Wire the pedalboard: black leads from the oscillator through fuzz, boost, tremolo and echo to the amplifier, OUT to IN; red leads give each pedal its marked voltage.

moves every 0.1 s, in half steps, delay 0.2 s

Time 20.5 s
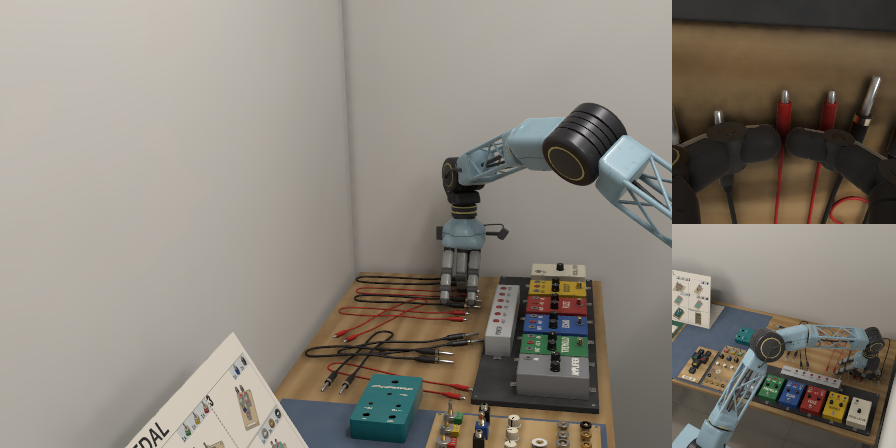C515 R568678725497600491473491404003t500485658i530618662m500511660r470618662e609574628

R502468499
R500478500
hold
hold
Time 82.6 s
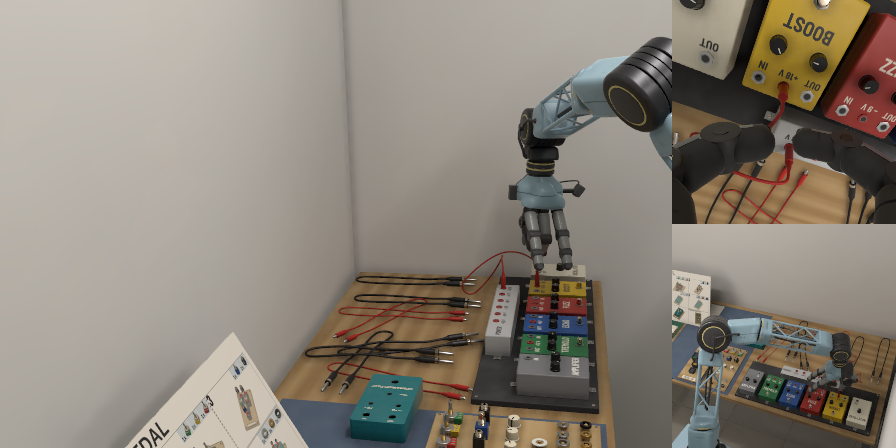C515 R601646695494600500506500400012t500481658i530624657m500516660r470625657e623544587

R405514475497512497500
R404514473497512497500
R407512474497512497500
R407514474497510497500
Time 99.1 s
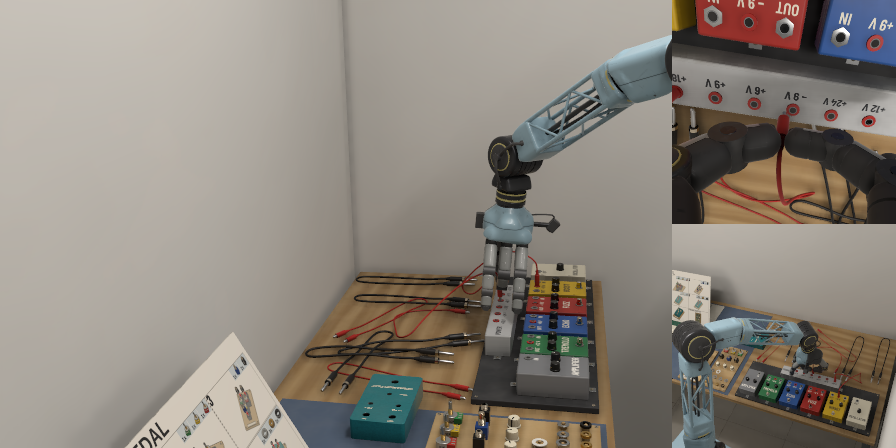C515 R579654665490599506482504402002t500485660i530594676m500511660r470594676e643531578

R498508496
R500510500
R498510501
R496508500
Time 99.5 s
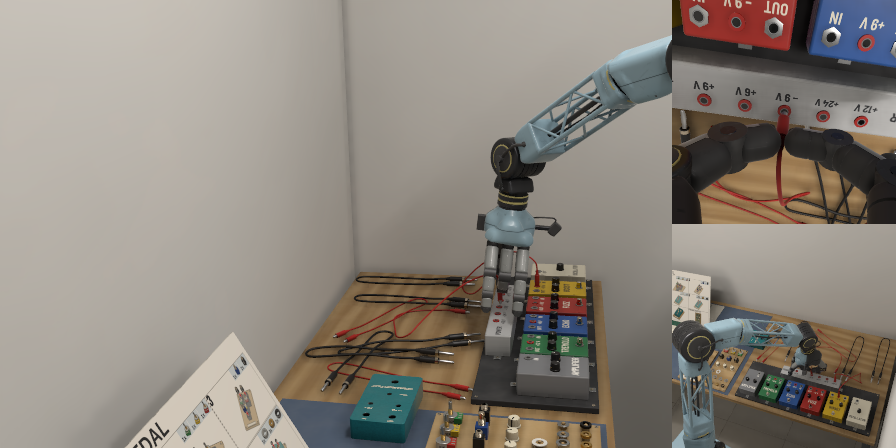C515 R578656664489599504482502402002t500485660i530594676m500511660r470594676e643531578

R496508500
R500508500e486506493
R500510500t500510494m500487493r500501500
R500514500t500512492m500484491
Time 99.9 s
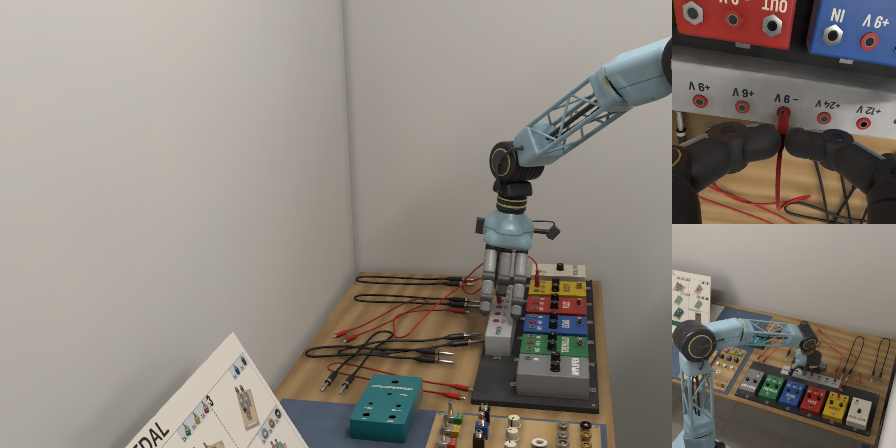C515 R578657664488599504482502402002t500485659i530594676m500511660r470594676e642532578

R502516499t500513492m500482489
R502514499t500514491m500480487
R499510498t500516490m500478486
Rt500517489m500476484
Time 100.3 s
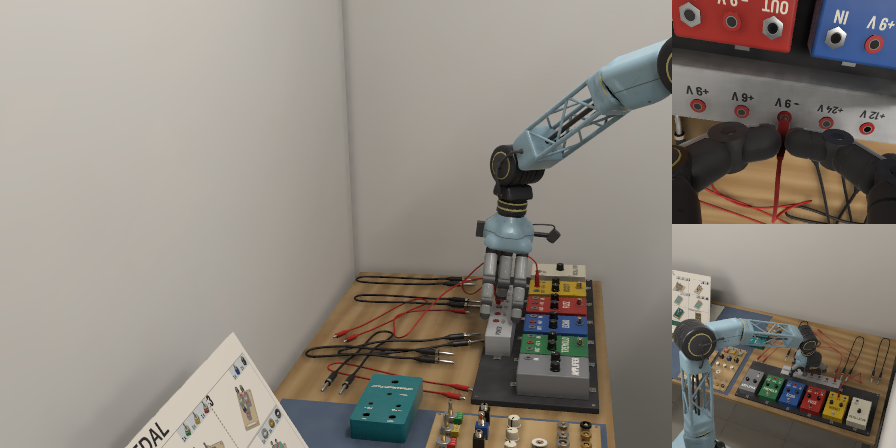C515 R578659664488599504482502402002t500486659i530594676m500511660r470595676e640533577

hold
R502504499t500517488
hold
Rt500512493m500483490
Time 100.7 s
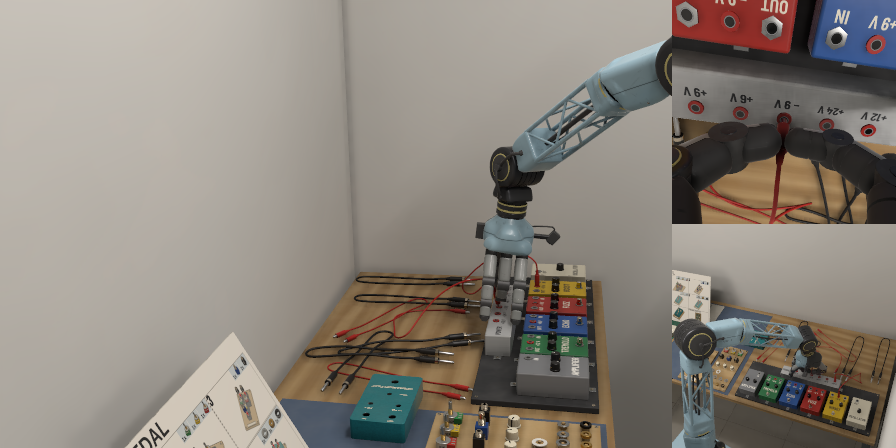C515 R578660664488599504482502402002t500486660i530594676m500511660r470595676e639533577

R499502498499500498500t500503498m500496498
R497502499498500494500t500499500m500501500
R496504500495500489500
R494506500494500485500t500498500m500501500
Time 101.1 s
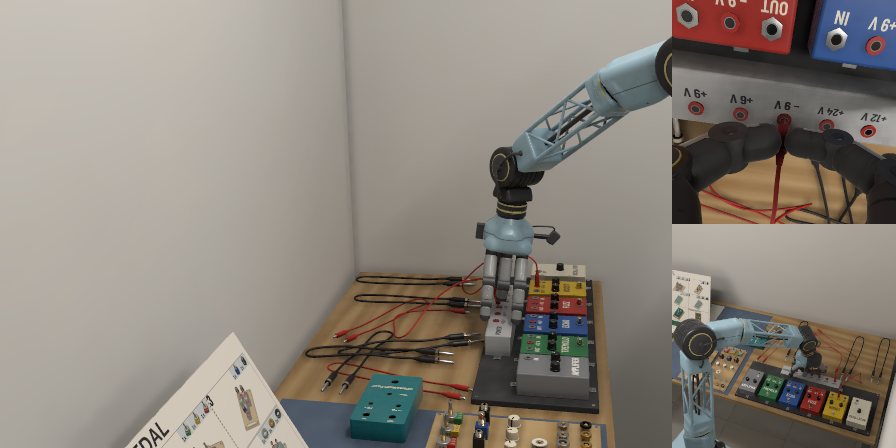C515 R578660664489599504482502402002t500485659i530594676m500511660r470595676e639533577

R494506500496500484500t500498500m500502500
R496504500497500488500t500495500m500504500
R498504501t500492500i500513494m500508500r500512494e481512495
Rt500492499i500520489m500508500r500520489e486508493
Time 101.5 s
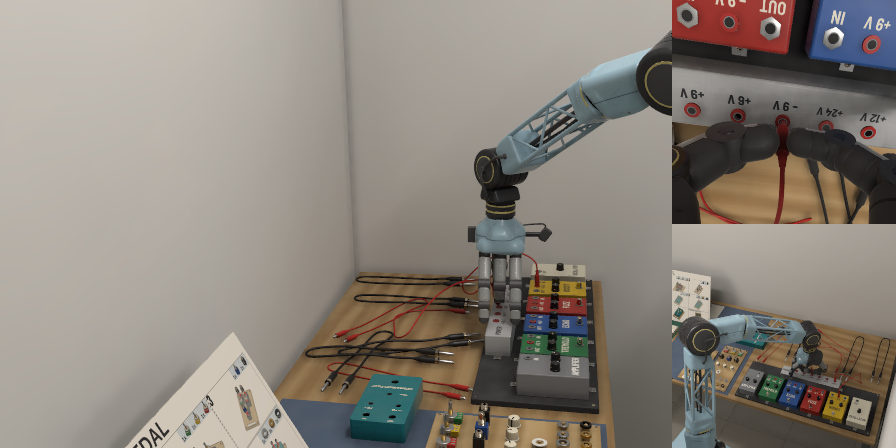C515 R577661664499600500482500402006t500484659i530594676m500513660r470595676e632537577

Rt500496499i500523486m500504500r500520488
Rt500500499i500516489r500516489
Rt500504499i500513490r500513490
Rt500507500m500495500
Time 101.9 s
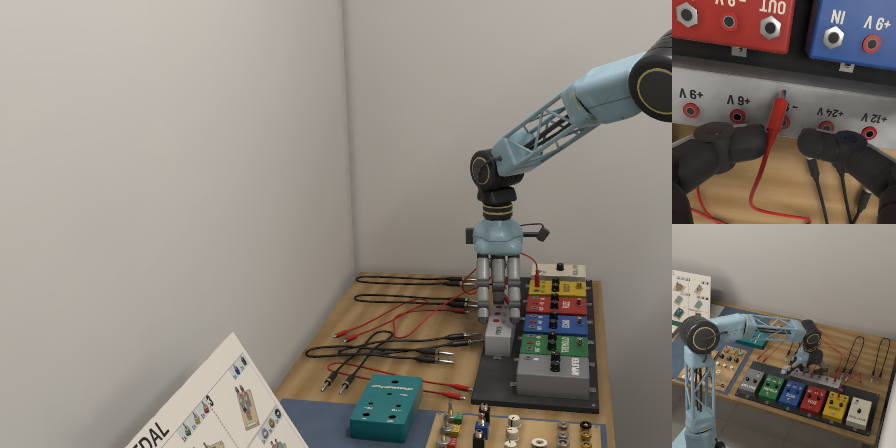C515 R577661664501600500482500402020t500477658i530615665m500520660r470614666e629539576

Rt500506500
Rm500495500
Rt500503500i500501499m500494500
Rt500503500m500495500
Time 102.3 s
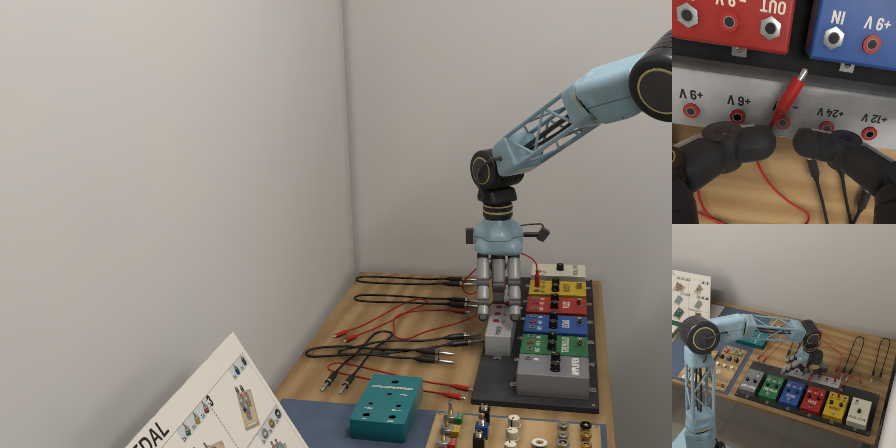C515 R577661664501600500482500402010t500483658i530624658m500516660r470625657e629539576

Rt500504500m500494500
Rt500504500m500495500
Rt500504500
Rt500505499
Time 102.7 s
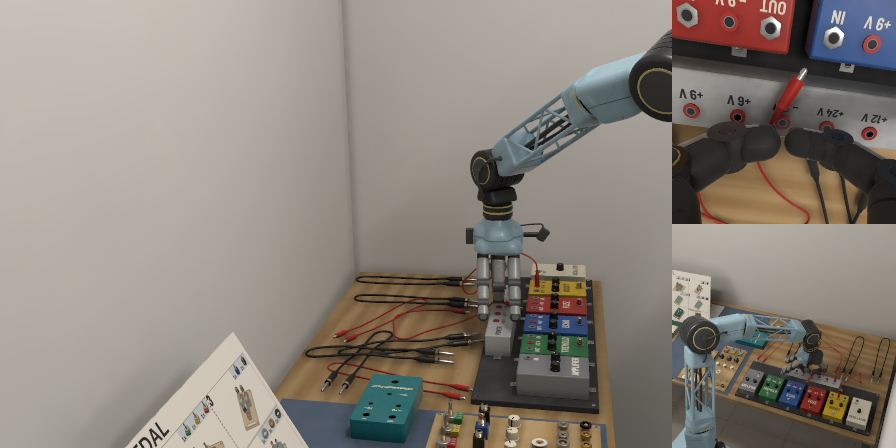C515 R577661664501600500482500402001t500486658i530623658m500510661r470625657e629539576

Rt500503497i500501499m500493496r500499501
Rt500504497i500493506m500492495r500492507
Rt500501499i500492507m500495498r500491508
Rt500501499i500494505
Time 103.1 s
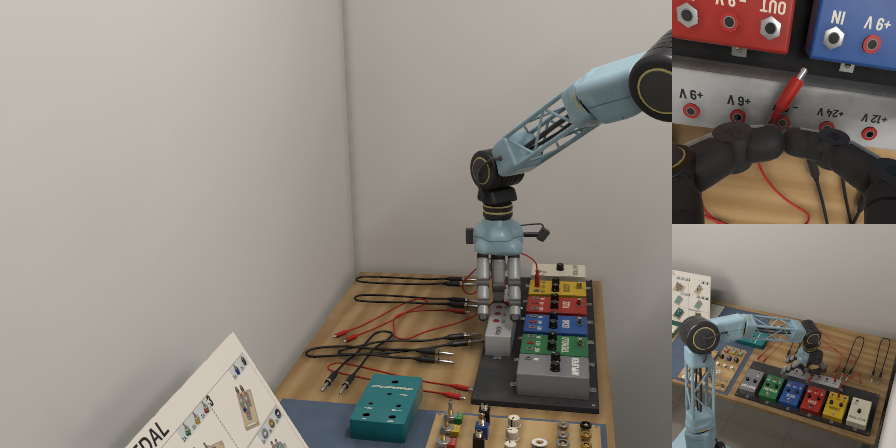C515 R577661664501600500482500402000t500489658i530623659m500508660r470624657e629539576

Rm500497498
Rt500501499m500497498r500499500
Rt500501499
Ri500500499r500499500
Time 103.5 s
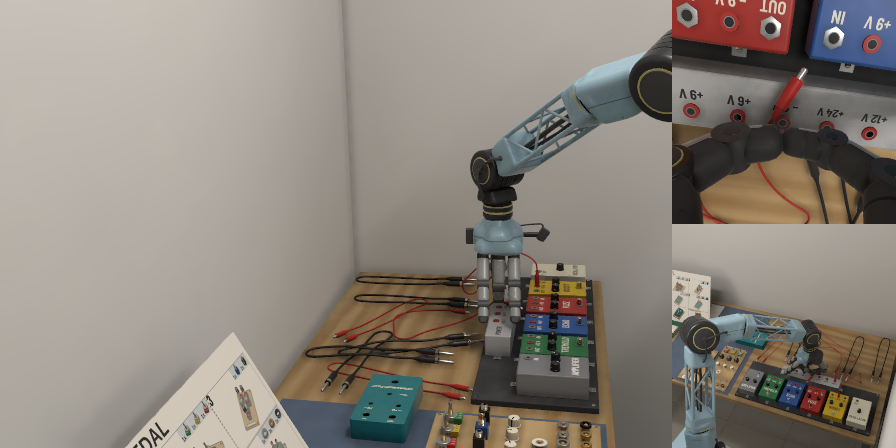C515 R577661664501600500482500402000t500488658i530616665m500507660r470616665e629539576

Rr500495503
Rt500501499i500500499m500498498
Ri500495503
hold
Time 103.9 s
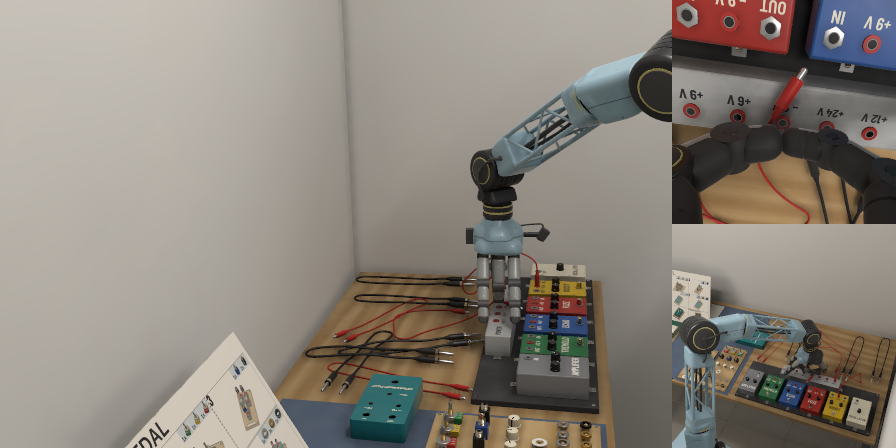C515 R577661664501600500482500402000t500487658i530615665m500507660r470613666e629539576

Ri500496503
hold
hold
hold
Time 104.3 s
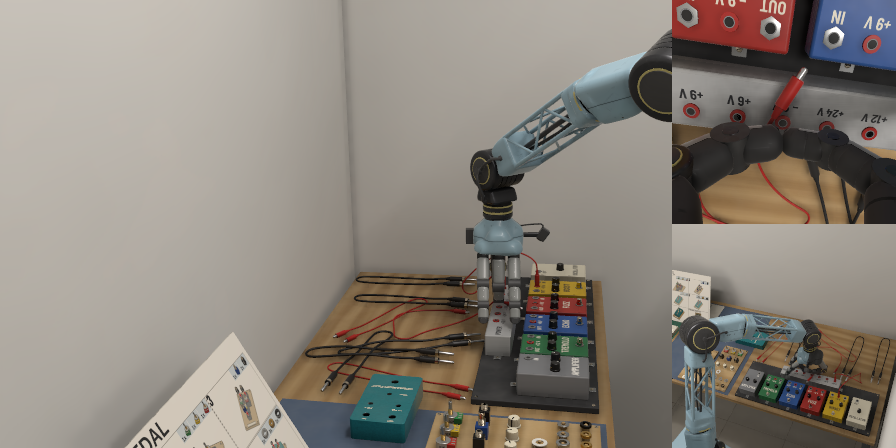C515 R577661664501600500482500402000t500487657i530611667m500507660r470610668e629539576

hold
Rm500498499
hold
hold
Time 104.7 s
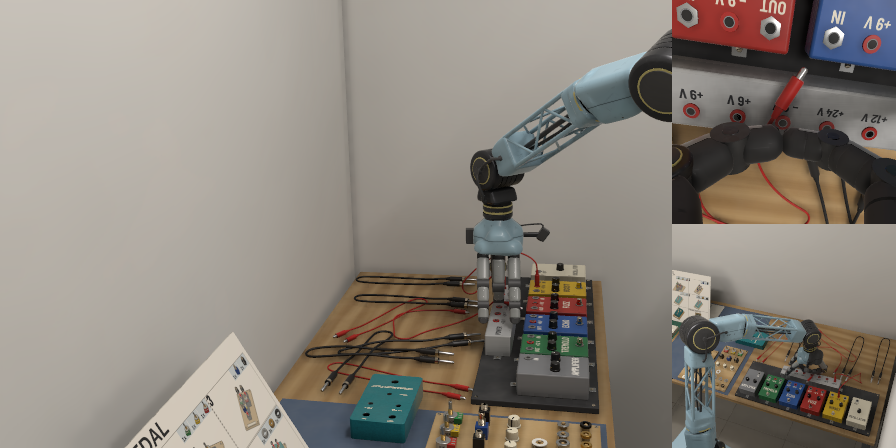C515 R577661664501600500482500402000t500487657i530611668m500507660r470610668e629539576

hold
hold
Rt500500499
hold
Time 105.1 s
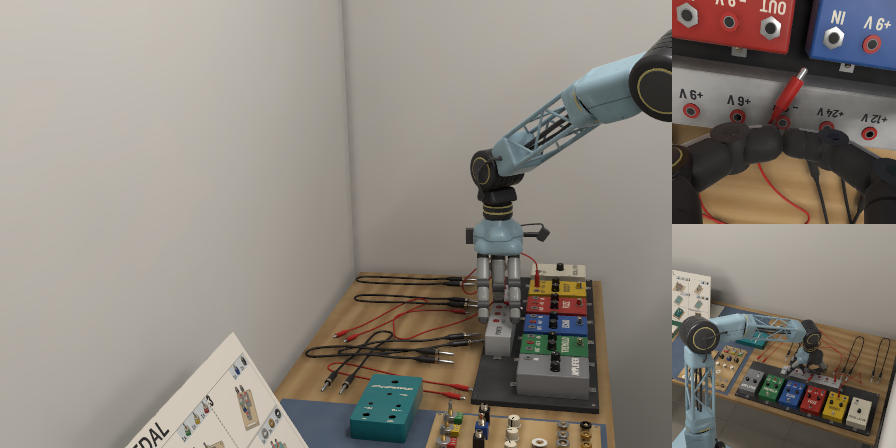C515 R577661664501600500482500402000t500487657i530611668m500507660r470610668e629539576

hold
hold
Rt500501500
hold
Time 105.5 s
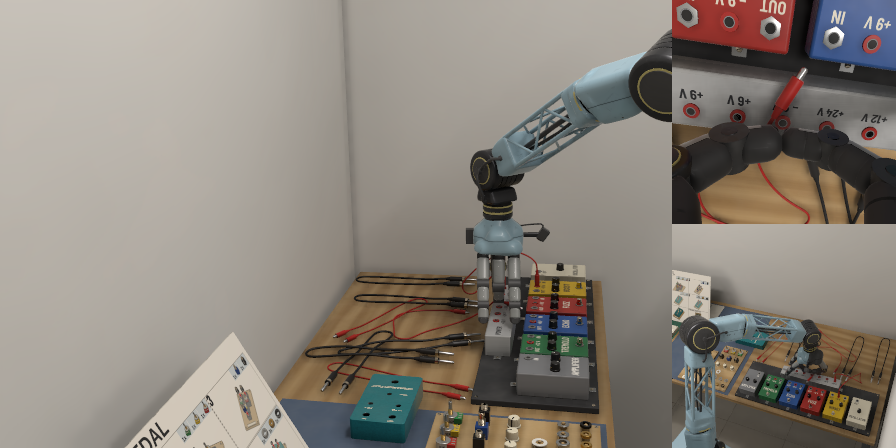C515 R577661664501600500482500402000t500487657i530611668m500507660r470610668e629539576

hold
hold
hold
hold
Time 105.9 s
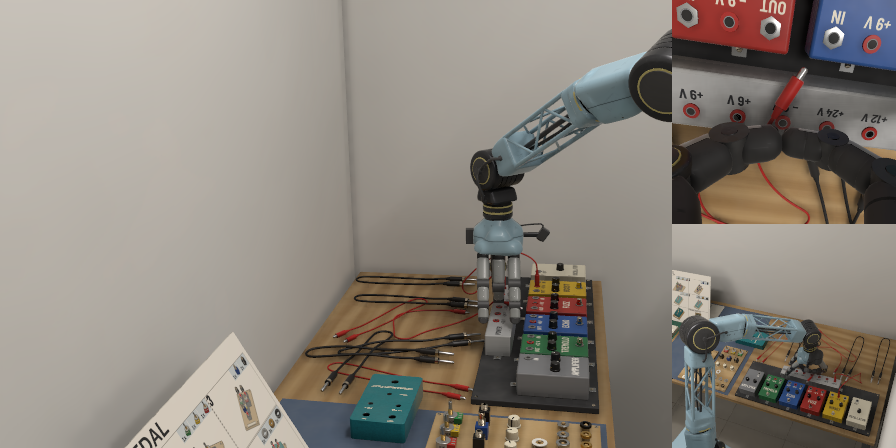C515 R577661664501600500482500402000t500487657i530611668m500507660r470610668e629539576

hold
Rt500502500m500497499
hold
hold
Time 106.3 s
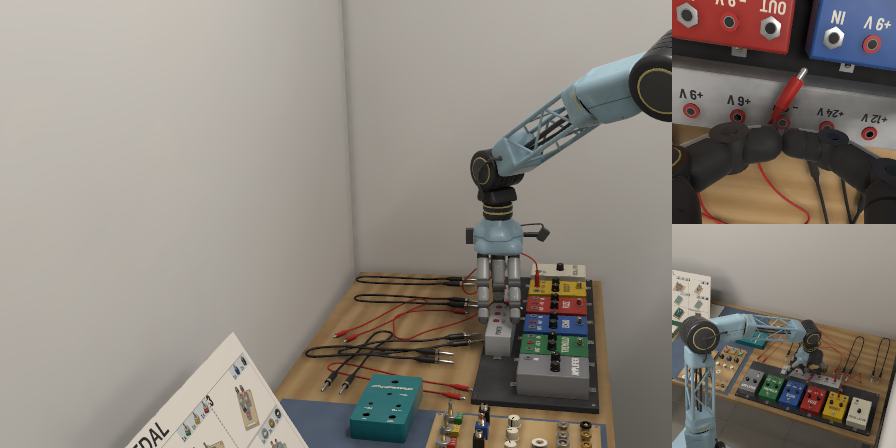C515 R577661664501600500482500402000t500487657i530611668m500507660r470610668e629539576

hold
Rt500501499
hold
R504500500498512501500i500502499m500499499r500502499e508496508
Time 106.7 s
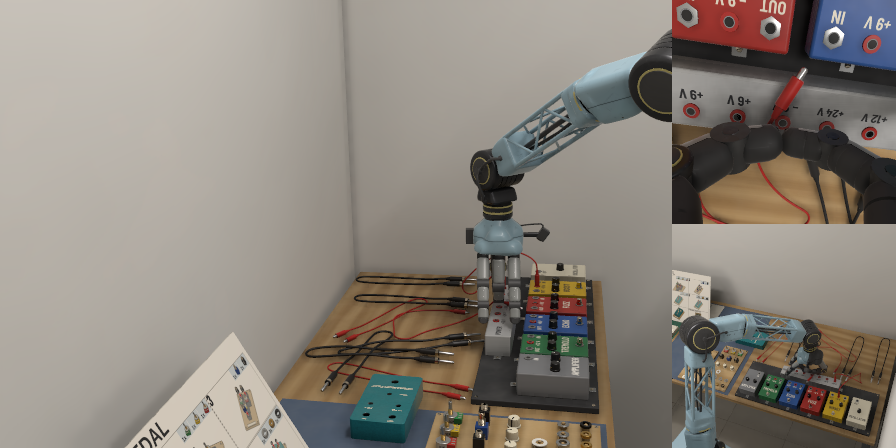C515 R577661664501600500482500402000t500487658i530611668m500507660r470610668e629539576

R511500500494528502500t500499500i500508495m500503500r500508495
R517498499493542503500t500497500i500512491m500506500r500512491
R519498499491548504500i500511491m500506500r500511491
R517496499493546505500m500504500
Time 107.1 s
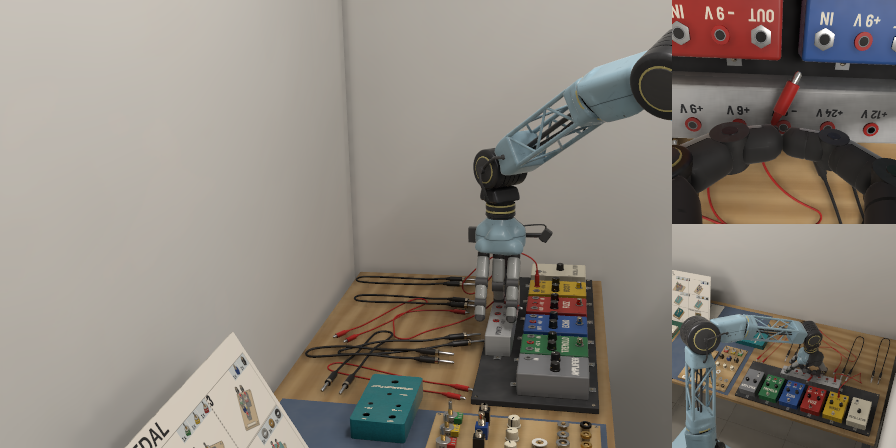C515 R579661664499600497468497405000t500487658i530616664m500509660r470615665e630538577

R515496500495540504500t500499500
R510498498496524502500i500505496
R503500501498508501500t500501500m500499500
R501500502i500503497
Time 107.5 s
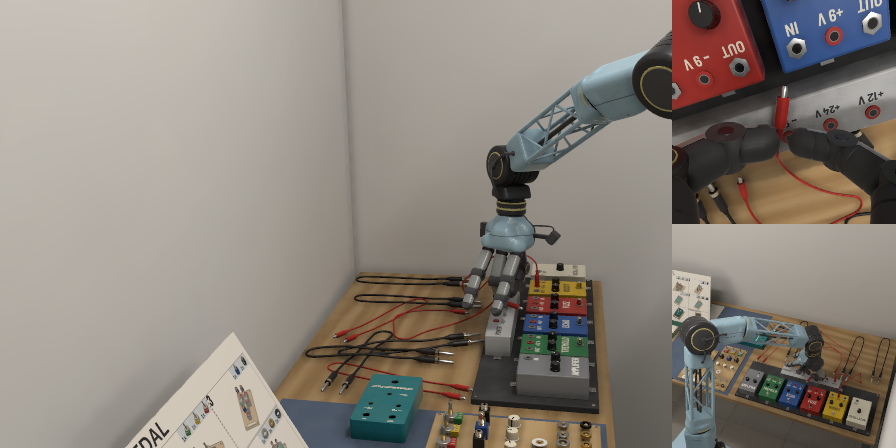C515 R582660664495600493440492421006t500484658i530621660m500513660r470624657e630538577

R500498500500500500500i500501499
hold
R500500500
R502504499
R502508499
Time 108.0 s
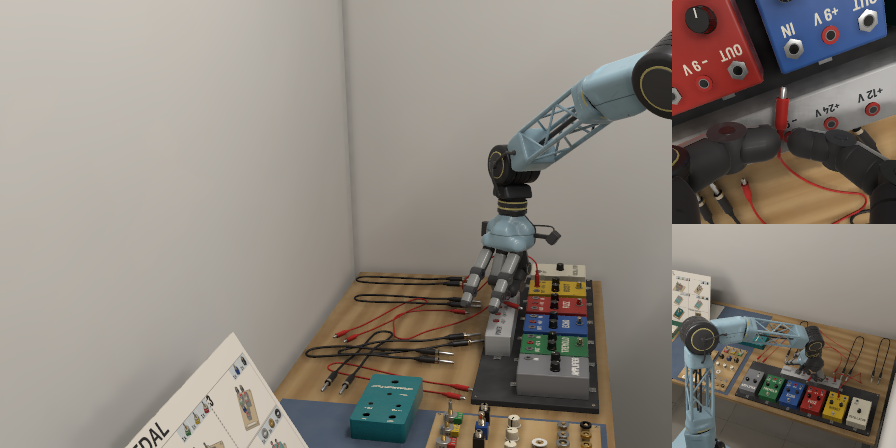C515 R582660664494600493438491422004t500485658i530625657m500513660r470624657e631538577

R502512499
R500512500
R500510500
R500510500
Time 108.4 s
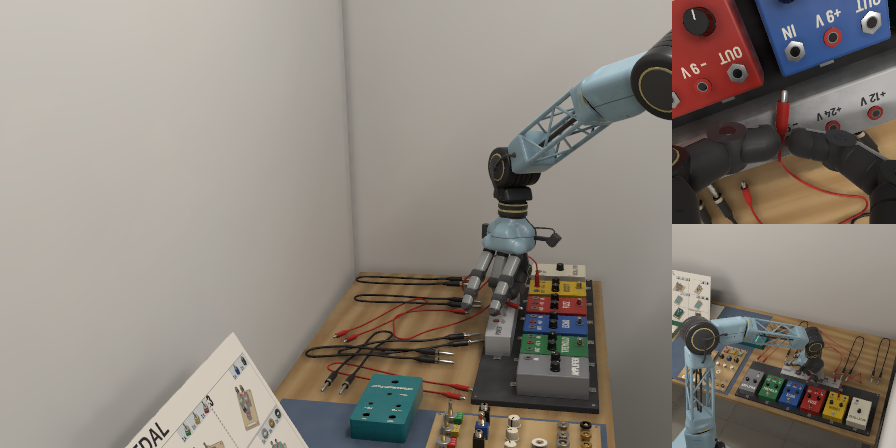C515 R582662664495600493439491422004t500485658i530625657m500513660r470624657e630538577

R500512500
R500512500
R500512500
R500512500
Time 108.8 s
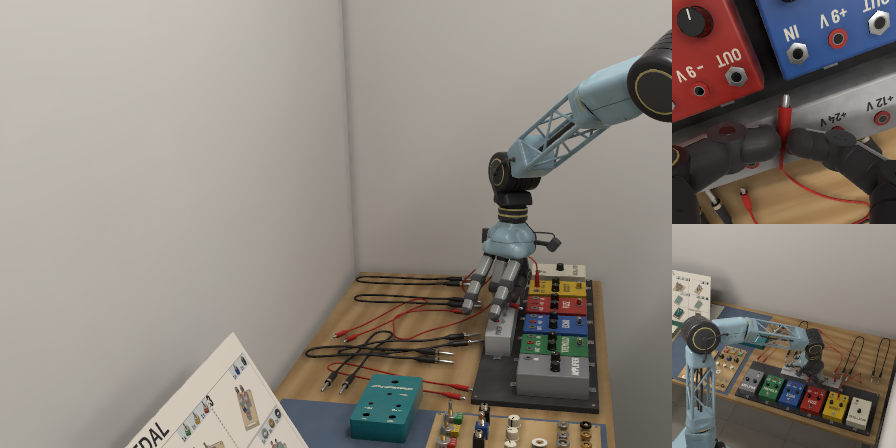C515 R582664664495600493439491422004t500485658i530625657m500513660r470624657e629539577

R500498500
hold
Rt500500501
hold
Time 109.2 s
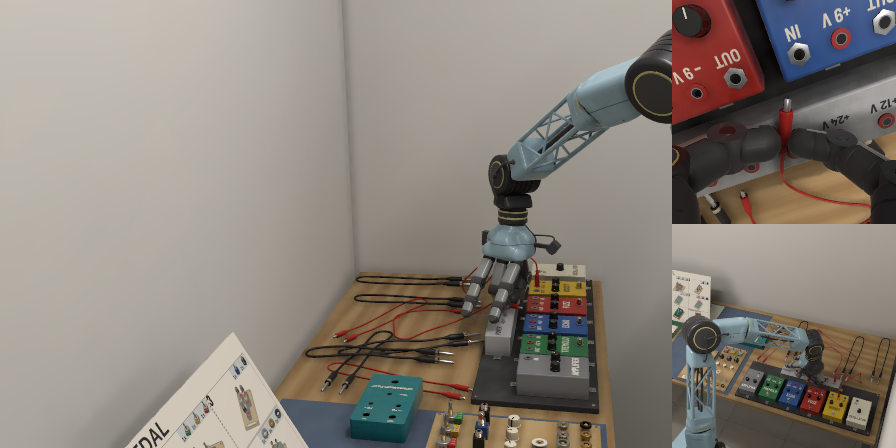C515 R582665664494600493439491422005t500485657i530625657m500513660r470624657e628539577

hold
hold
R500498500
R500496500m500499500
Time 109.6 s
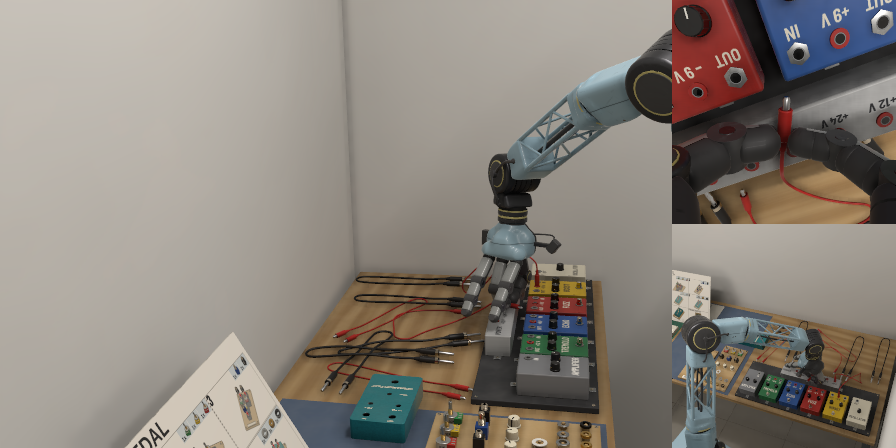C515 R582665664495600493439491422005t500485658i530625657m500513660r470624657e628539577

R498496501
R496498502
hold
hold
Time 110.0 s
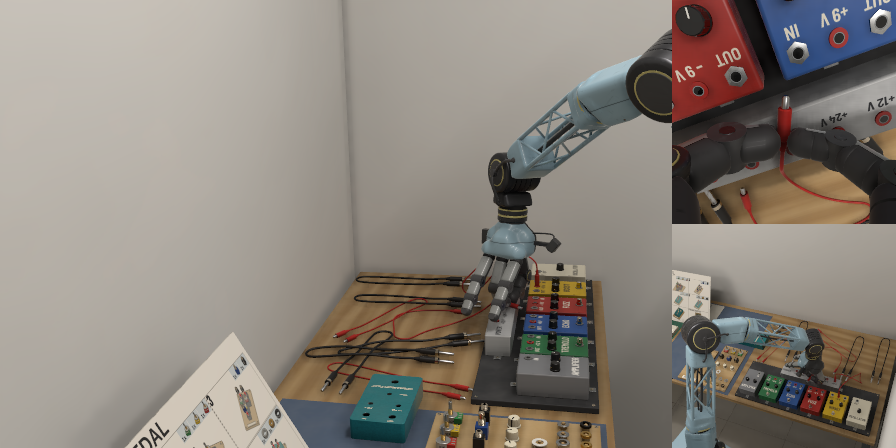C515 R582664664495600493439491422004t500485658i530625657m500512660r470624657e628539577

Rt500502500m500498500
Rt500505500m500495500
hold
Rt500501498i500499501m500497498r500500501
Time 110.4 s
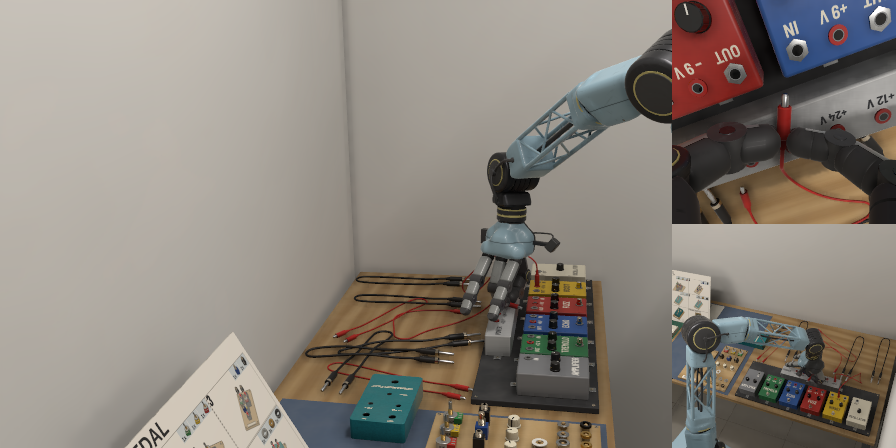C515 R582664664495600493439491422003t500485658i530625657m500512660r470624657e628539577

Rt500502497i500495504m500494495r500495504
Rt500503497i500493506m500493495r500493506
Rt500505497i500493506m500493496r500492506
Ri500492506r500492506
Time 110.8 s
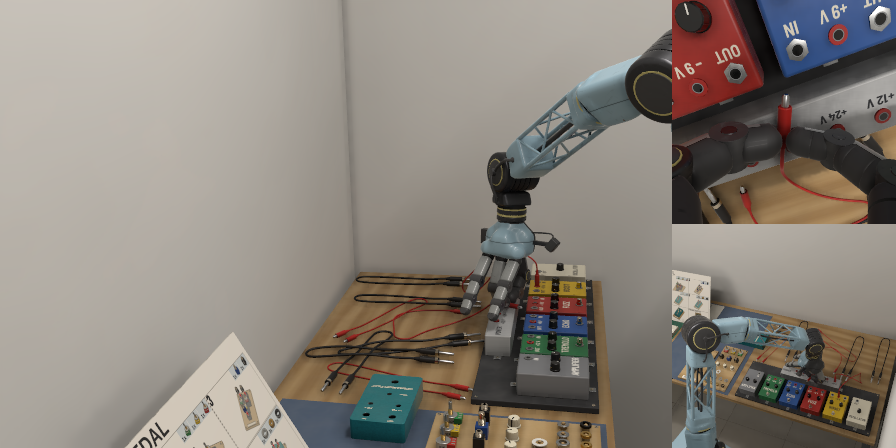C515 R582664664495600493439491422002t500486659i530624658m500512661r470623658e628539577

Ri500492506r500492506
Ri500492506r500492505
Ri500492505r500492505
R500494500i500492505r500492505
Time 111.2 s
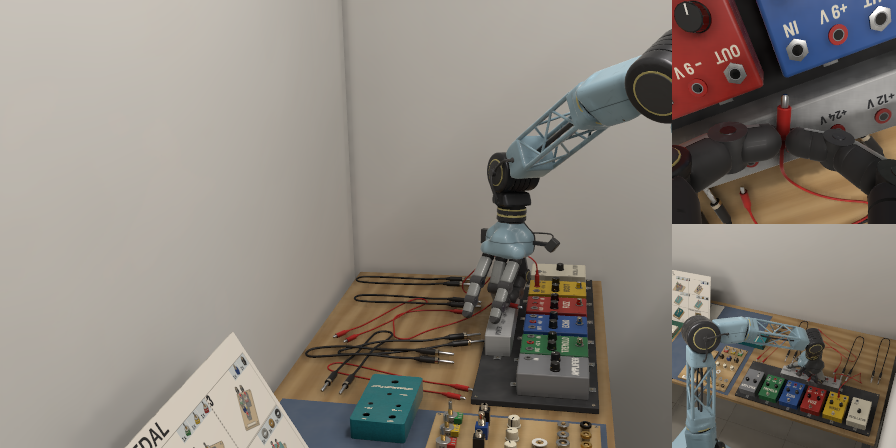C515 R582664664495600493439491422002t500486659i530614665m500511660r470614665e628539577

R500484500i500493504r500492505
R500472500i500492504r500492505e523486503
R500468500r500491504e528484504
R503478501i500494503
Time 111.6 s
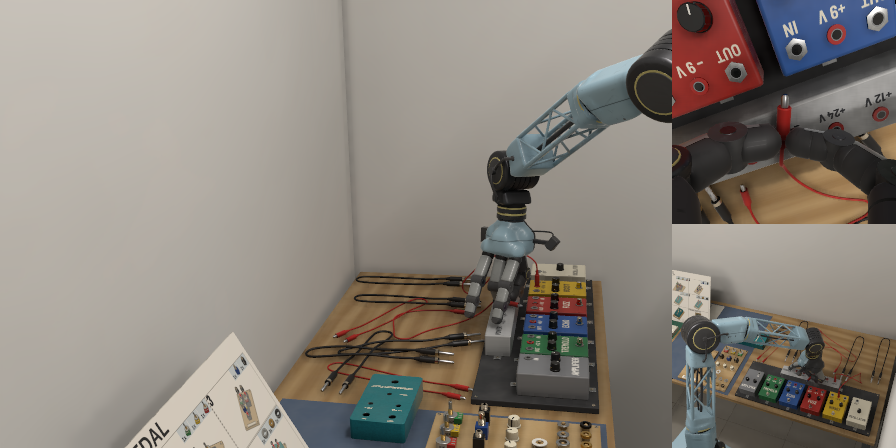C515 R582663664495600493439491422002t500486659i530605671m500511660r470604671e629539577

R500492500i500494503r500495502
hold
hold
R494482502501498502500
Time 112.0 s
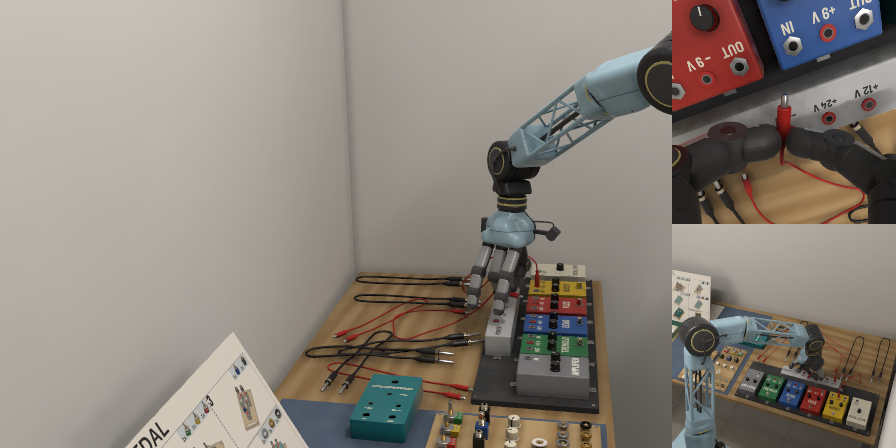C515 R582658664494600493439491422002t500486659i530598675m500511660r470595676e633537577

R484464504500496506500
R472468510503488518500
R459482515508482529500
R457492516506480534500
